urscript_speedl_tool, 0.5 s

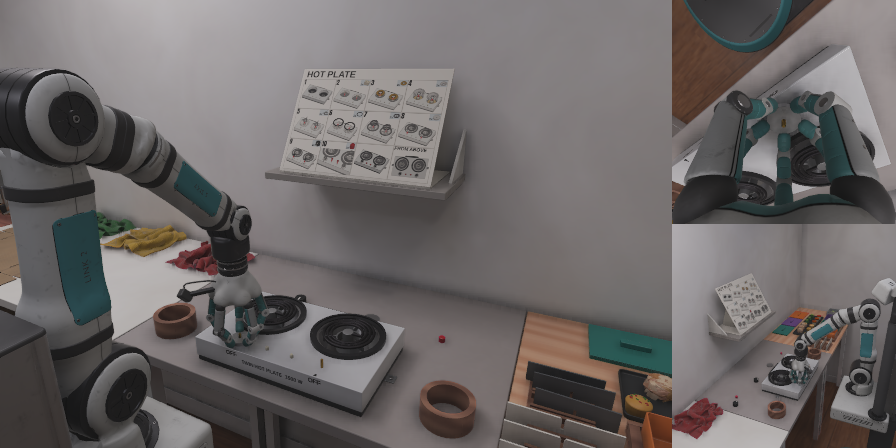R -209 535 819, 0 100 0, 45 0 89, 39, tips 0 -26 147, 25 -8 146, 16 22 146, -17 23 146, -26 -8 146. Base. Camera 609, 0 33 94, 100 1 0

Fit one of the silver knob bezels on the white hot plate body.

speedl(in_tool([0.000, -0.001, 0.001, 0.00, 0.00, 0.00]), a=5)
rq_move(189)
set_thumb([0.000, -0.012, 0.004])
set_index([0.012, -0.001, 0.004])
set_middle([0.008, 0.012, 0.005])
set_ring([-0.010, 0.014, 0.006])
set_little([-0.013, -0.003, 0.005])
set_base([0.000, 0.000, 0.000])
